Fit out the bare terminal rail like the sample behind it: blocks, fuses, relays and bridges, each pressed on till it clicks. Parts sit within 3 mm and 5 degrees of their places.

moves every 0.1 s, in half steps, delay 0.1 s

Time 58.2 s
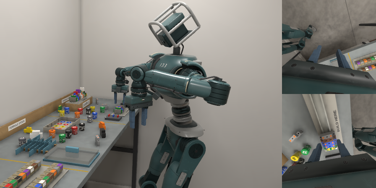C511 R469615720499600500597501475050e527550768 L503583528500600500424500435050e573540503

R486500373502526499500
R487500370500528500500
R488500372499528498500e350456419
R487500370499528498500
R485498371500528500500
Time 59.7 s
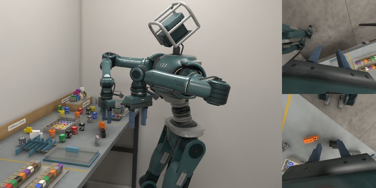C511 R459614619500600500558500418050e453537691 L503584528500600500424500435050e573540503

R485500371498526501500
R486500386498524501500
R488498413498518501500
R490498448498510501500
R495500479498504501500
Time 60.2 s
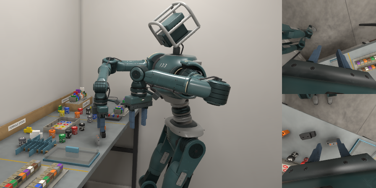C511 R456614589501600500539500408050e458542663 L503584528500600500424500435050e573540503

hold
hold
hold
hold
hold
R497500500
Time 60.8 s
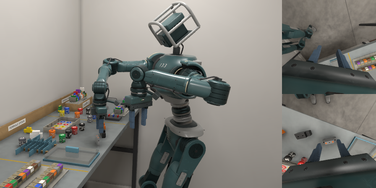C511 R456614587500600500538500407050e459542660 L503584528500600500424500435050e573540503

hold
R498500501
hold
hold
R497522500
R496544498
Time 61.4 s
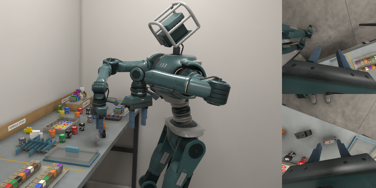C511 R455614587500600500538499407050e459543660 L503584528500600500424500435050e573540503

R496554498
R497544500
R500526500500502500500
hold
hold
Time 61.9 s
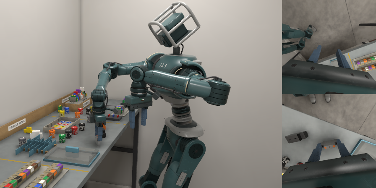C511 R455624587500600500537500407050e459548659 L503584528500600500424500435050e573540503

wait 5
R500500500500500500472
hold
hold
hold
hold
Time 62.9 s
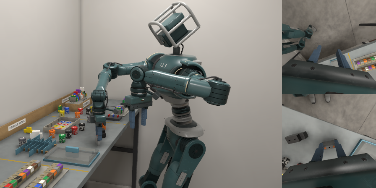C511 R455624587500600500537500407035e459548659 L503584528500600500424500435050e573540503

hold
R502484499
R502456499
R503432518501496502500e489450522 Le500500500
R507418549500490500500
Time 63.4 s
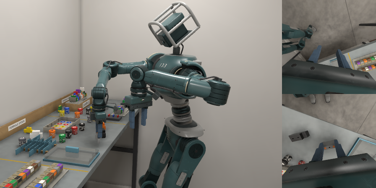C511 R455619587500600500537500407035e459546659 L503584528500600500424500435050e573540503

R510432584500484500500
R512462611502478499500
R513490626502476499500
R513500630502474499500
R516502631502474499500
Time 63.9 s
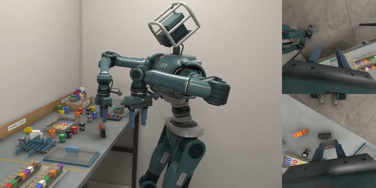C511 R458607615499600500554500416035e453534688 L503584528500600500424500435050e573540503

R516502633502474499500
R514502632500474500500e522494629
R514502632502474499500e534492628
R516502631502474499500
R516502633502474499500
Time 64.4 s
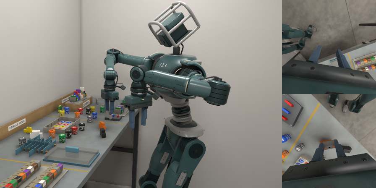C511 R461607645500600500571500429035e457532715 L503584528500600500424500435050e573540503

R514502632500474500500
R514502632500474500500
R515502629502474499500
R515502629502474499500
R515500629500474500500
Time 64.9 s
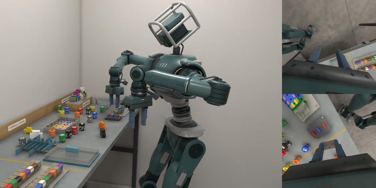C511 R465607679500600500585500447035e479537748 L503584528500600500424500435050e573540503

R514500632500474500500
R514500632501474502500
R513502633503474500500e647548536
R513502633503474500500e636550517
R513502630500474500500
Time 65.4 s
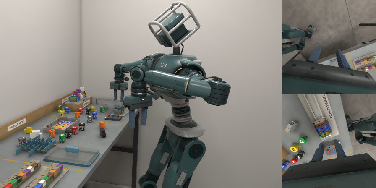C511 R469607716500600500596500471035e525551767 L503584528500600500424500435050e573540503

R511508612500478500500
R508518580502486499500
R503520542503492500500
R500512517
R501504504
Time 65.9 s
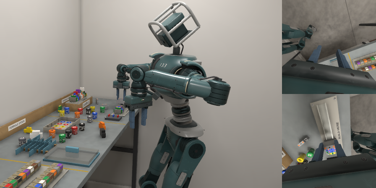C511 R471610734500600500598500482035e539553767 L503584528500600500424500435050e573540503

hold
hold
R499520498
R498542494500502500500e493504500
R499548496
R499538496
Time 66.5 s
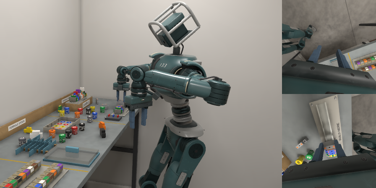C511 R471615734500600500598500482035e538553767 L503584528500600500424500435050e573540503

R500530497
R499524498
R499520498
R498518501
R498524501
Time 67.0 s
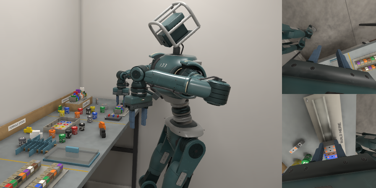C511 R471622733500600500598500482035e536553767 L503584528500600500424500435050e573540503

R500530503
R500530503
hold
hold
R500516503
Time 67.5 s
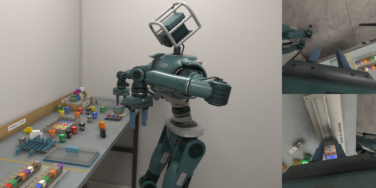C511 R471622733499600500598501482035e536552767 L503584527500600500424500435050e573540503

R500506503
R500500503
R500496503
hold
hold
R500496503500502500515
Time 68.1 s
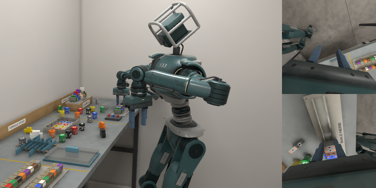C511 R471622733499600500598501482035e537552767 L503584528500600500424500435050e573540503

hold
R498496501499500498500
Re497506500
R499496498
R495476493
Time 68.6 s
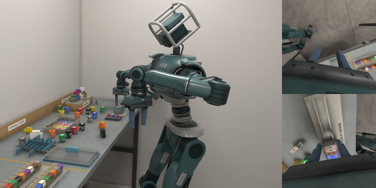C511 R471621733500600500598500481050e537553767 L503584528500600500424500435050e573540503

R484456484
R453464455500496500500
R425484425502494499500
R409496412502494499500
R408500411500494500500
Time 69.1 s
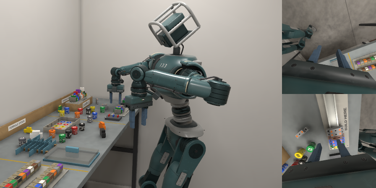C511 R460615722500600501599500484050e523549767 L503584528500600500424500435050e573540503

R411500411498494501500
R411500411500494500500e370456440
R407500409500494500500e376456428
R404498409498494501500
R410500410498494501500
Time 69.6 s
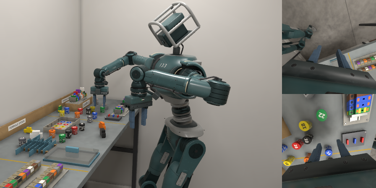C511 R436615699501600501599500489050e486538754 L503584528500600500424500435050e573540503

R408500408498494501500
R410500410500494500500
R407500409500494500500
R408500411498492501500
R413500414498492501500
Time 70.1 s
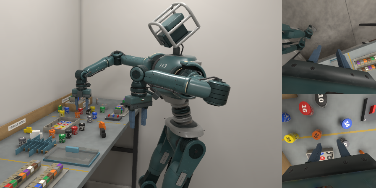C511 R412615675501600500600499494050e463536729 L503584528500600500424500435050e573540503

R430500432
R449500452501496502500e477510426
R472500478e488504459
Re498496487
Le498500501
